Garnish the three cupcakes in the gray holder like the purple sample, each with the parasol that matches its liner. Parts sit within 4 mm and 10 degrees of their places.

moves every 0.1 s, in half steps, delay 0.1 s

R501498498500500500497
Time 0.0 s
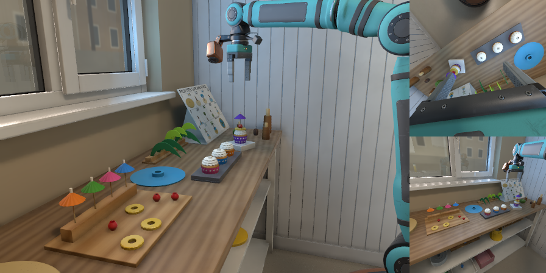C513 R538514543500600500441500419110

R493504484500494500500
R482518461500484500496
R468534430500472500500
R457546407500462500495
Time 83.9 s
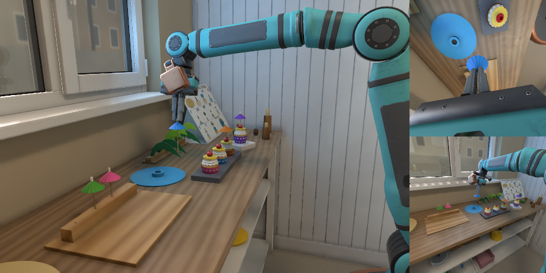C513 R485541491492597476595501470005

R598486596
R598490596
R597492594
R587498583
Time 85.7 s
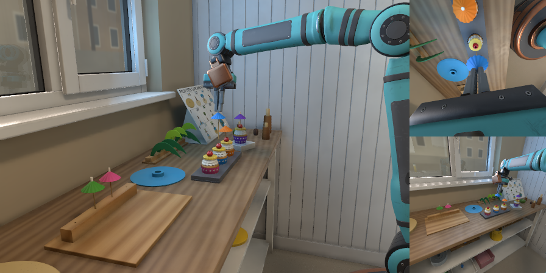C513 R517539522493597478595500470005

hold
hold
hold
R504508505503500499500
R505518510504500500500
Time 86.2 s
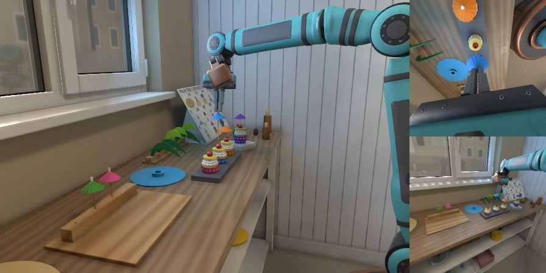C513 R516539522493597478595500470005

R505526510
R503528507503500499500
R502536501
R501546498
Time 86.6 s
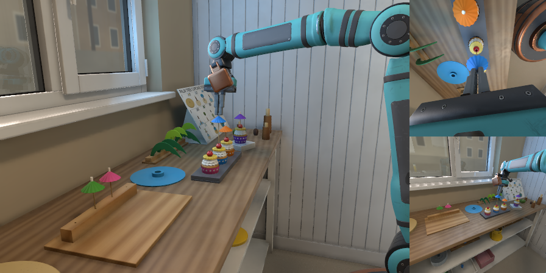C513 R517543523493598480595501470005

R501556498
R501556498
R501546498
R503530499
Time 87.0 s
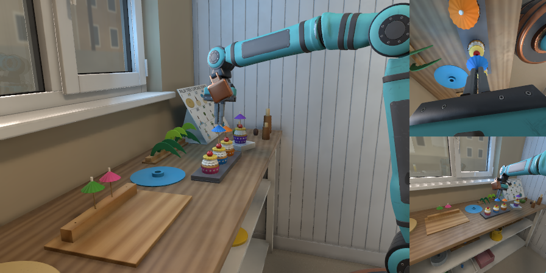C513 R517552524493598480595500470005

R503514499
hold
R501500498
hold
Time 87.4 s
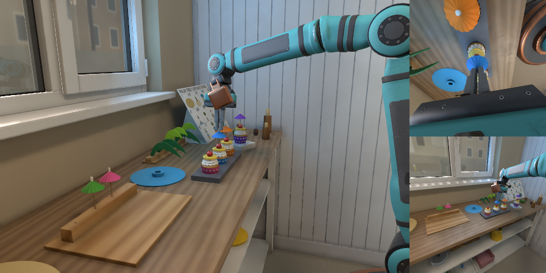C513 R517556524493598480595500470005

hold
R501498498500500500518
hold
hold
hold
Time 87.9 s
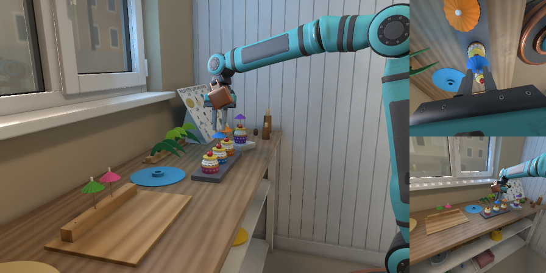C513 R517557523493598480595500470023

R497486493
R490468486
R472458466
R448464437
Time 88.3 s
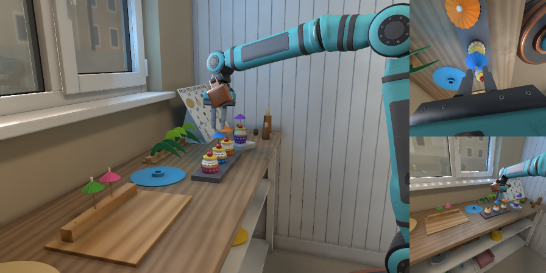C513 R516554522493598480595500470023

R428478415499500502500
R418490401
R416496400497500501500
R415500398497500501500
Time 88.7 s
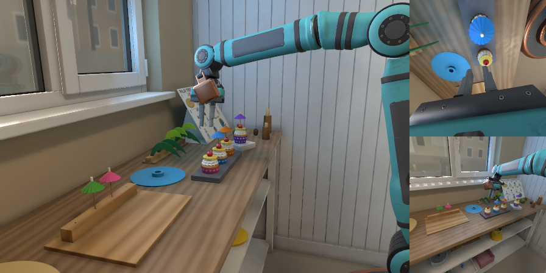C513 R504550508493598480595501470023

R414502399
R417504399496500502500
R416506400
R416508400
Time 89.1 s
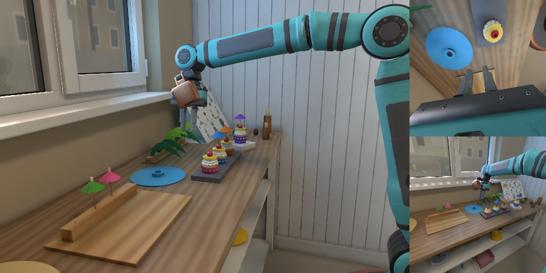C513 R487551489493597478595500470023

R416508400496500502500
R416508400
R416508400
R416510400497500501500
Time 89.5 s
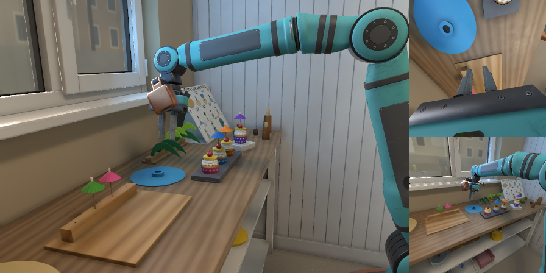C513 R472553471493597477595500470023

R418510401
R418510401496500502500
R418510401
R418512401
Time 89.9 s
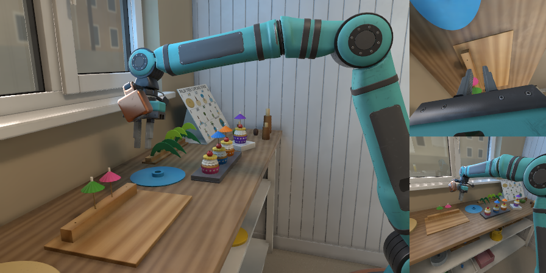C513 R459555456493597476595500470023

R424512410
R434510424
R455506444497500501500
R472502466
